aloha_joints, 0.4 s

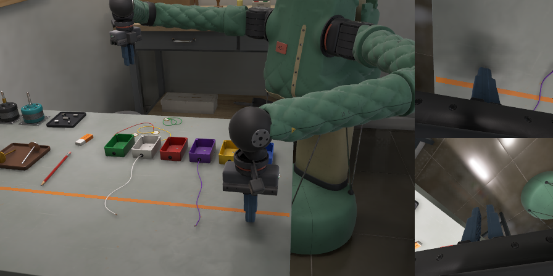R joints 95 59 -78 112 98 -103 134, 703 -313 145, 0 0 -100, -98 -18 0, 12. L joints 100 56 -102 77 96 -87 -120, 888 537 19, -1 0 -100, 64 -77 0, 0. Torso joints 454. Camera 1377 1035 569, -54 -71 -46, -78 62 -4
[1.745, 0.979, -1.784, 1.337, 1.683, -1.522, -2.103, 0.00, 1.652, 1.026, -1.365, 1.952, 1.707, -1.799, 2.335, 0.11, 0.454]

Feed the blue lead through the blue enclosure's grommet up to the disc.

[1.720, 0.922, -1.765, 1.171, 1.680, -1.527, -2.209, 0.00, 1.652, 1.026, -1.364, 1.953, 1.707, -1.799, 2.336, 0.11, 0.454]
